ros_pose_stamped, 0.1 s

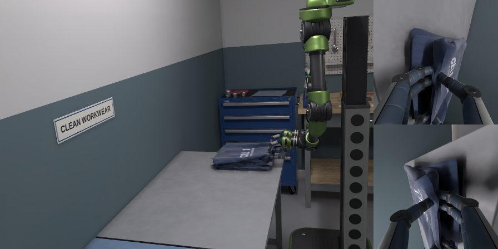R 327 -66 76, 82 -2 -57, -57 1 -82, 1, tips 0 -9 143, 12 9 145, -12 9 144. L 329 62 76, 82 -2 -57, 57 -1 82, 0, tips 0 9 142, 12 -10 145, -12 -8 144. Base. Camera 119 2113 805, 31 -92 -25, -95 -30 -9
right_pose: {position: {x: 0.3274, y: -0.0659, z: 0.0758}, orientation: {x: -0.621, y: 0.634, z: -0.330, w: 0.322}}
right_gripper: {position: 0.0010}
right_thumb: {thumb_x: 0.0000, thumb_y: -0.0092, thumb_z: 0.1425}
right_index: {index_x: 0.0115, index_y: 0.0089, index_z: 0.1448}
right_middle: {middle_x: -0.0115, middle_y: 0.0088, middle_z: 0.1444}
left_pose: {position: {x: 0.3294, y: 0.0616, z: 0.0758}, orientation: {x: 0.633, y: 0.621, z: 0.322, w: 0.330}}
left_gripper: {position: 0.0003}
left_thumb: {thumb_x: 0.0000, thumb_y: 0.0085, thumb_z: 0.1420}
left_index: {index_x: 0.0115, index_y: -0.0097, index_z: 0.1446}
left_middle: {middle_x: -0.0115, middle_y: -0.0081, middle_z: 0.1439}
base: {forward: 0.0000, left: 0.0000, turn_left: 0.000}

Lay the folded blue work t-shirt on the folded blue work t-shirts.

right_pose: {position: {x: 0.3266, y: -0.0652, z: 0.0753}, orientation: {x: -0.624, y: 0.637, z: -0.323, w: 0.317}}
right_gripper: {position: 0.0136}
right_thumb: {thumb_x: 0.0000, thumb_y: -0.0192, thumb_z: 0.1455}
right_index: {index_x: 0.0115, index_y: 0.0179, index_z: 0.1468}
right_middle: {middle_x: -0.0115, middle_y: 0.0178, middle_z: 0.1464}
left_pose: {position: {x: 0.3285, y: 0.0622, z: 0.0753}, orientation: {x: 0.637, y: 0.624, z: 0.317, w: 0.323}}
left_gripper: {position: 0.0139}
left_thumb: {thumb_x: 0.0000, thumb_y: 0.0195, thumb_z: 0.1460}
left_index: {index_x: 0.0115, index_y: -0.0187, index_z: 0.1466}
left_middle: {middle_x: -0.0115, middle_y: -0.0181, middle_z: 0.1469}
base: {forward: 0.0000, left: 0.0001, turn_left: 0.000}
